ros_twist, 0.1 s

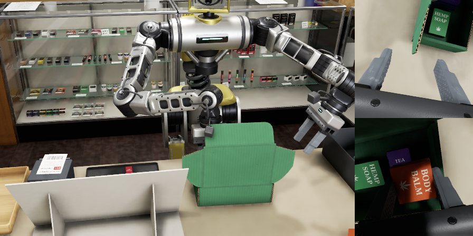R 481 -82 115, 17 -1 -99, -4 -100 0, 49. L 571 170 217, -2 -50 -87, -100 3 0, 60. Base. Camera 1477 -344 818, -87 14 -47, 15 99 0

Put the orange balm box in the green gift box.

right_twist: {linear: {x: 0.016, y: 0.238, z: -0.006}, angular: {x: 0.00, y: 0.00, z: 0.00}}
right_gripper: {position: 0.039}
left_twist: {linear: {x: 0.000, y: 0.000, z: 0.000}, angular: {x: 0.00, y: 0.00, z: 0.00}}
left_gripper: {position: 0.060}
cmd_vel: {linear: {x: 0.000, y: 0.000}, angular: {z: 0.00}}
